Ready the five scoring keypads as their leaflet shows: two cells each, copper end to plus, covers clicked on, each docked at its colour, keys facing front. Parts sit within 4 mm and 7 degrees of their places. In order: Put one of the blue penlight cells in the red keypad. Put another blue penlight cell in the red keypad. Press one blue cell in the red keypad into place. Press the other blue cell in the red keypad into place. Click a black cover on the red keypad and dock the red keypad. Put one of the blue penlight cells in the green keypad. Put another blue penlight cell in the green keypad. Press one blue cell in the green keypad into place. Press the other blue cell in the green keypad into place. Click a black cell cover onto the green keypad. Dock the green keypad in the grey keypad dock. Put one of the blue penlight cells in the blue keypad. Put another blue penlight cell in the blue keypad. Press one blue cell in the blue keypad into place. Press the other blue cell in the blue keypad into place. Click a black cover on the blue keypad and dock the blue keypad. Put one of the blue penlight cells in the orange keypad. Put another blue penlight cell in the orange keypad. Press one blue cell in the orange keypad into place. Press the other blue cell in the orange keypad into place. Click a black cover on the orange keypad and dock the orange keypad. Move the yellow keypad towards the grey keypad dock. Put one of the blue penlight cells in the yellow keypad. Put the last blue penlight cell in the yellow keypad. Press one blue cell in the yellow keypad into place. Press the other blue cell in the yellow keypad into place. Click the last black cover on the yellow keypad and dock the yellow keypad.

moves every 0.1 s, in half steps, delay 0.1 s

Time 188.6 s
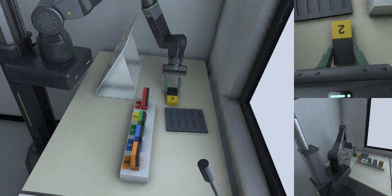C539 R538662458497588453400500507049e498529491

R498500498
R498488498
R498478498
R498468498
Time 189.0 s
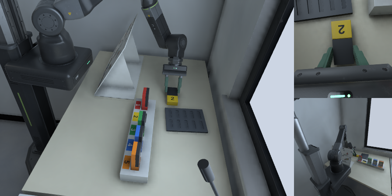C539 R538661458497588453400500507049e497528490

R498468500
R498480500
R498492500
hold
